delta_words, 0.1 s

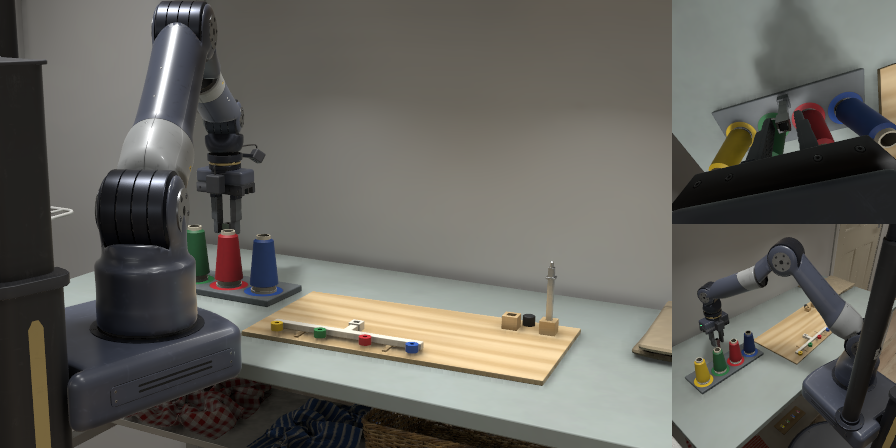R -219 428 1914, 1 100 1, 87 0 -49, 31. Camera 544, 0 21 98, 100 0 0

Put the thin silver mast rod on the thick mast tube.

R right 1 up 20 near 1
